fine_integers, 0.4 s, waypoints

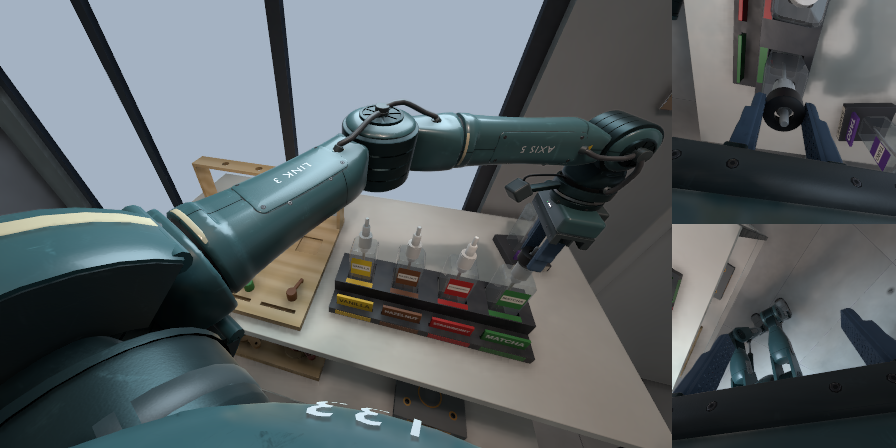R 339 -351 1151, 0 0 -100, -34 -94 0, 110. L 561 -17 995, 0 0 -100, 93 36 0, 37. Base. Head 39 40. Camera 95 54 1337, 59 48 -65, 64 -77 0
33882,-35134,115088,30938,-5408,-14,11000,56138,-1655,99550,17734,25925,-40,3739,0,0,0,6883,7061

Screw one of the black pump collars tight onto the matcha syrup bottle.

33916,-35083,115132,30937,-5406,-10,11000,56172,-1608,97807,20051,24154,61,16,-2,-3,0,6875,7060
